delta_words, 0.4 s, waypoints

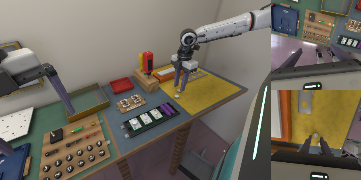R 207 427 544, 0 100 0, 44 0 -90, 38. L -243 231 177, 0 100 0, 67 0 75, 128. Base. Camera 474, -5 62 78, 100 9 0

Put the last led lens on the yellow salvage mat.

R left 67 up 23 near 57 tipaway 0 L right 0 B499499500
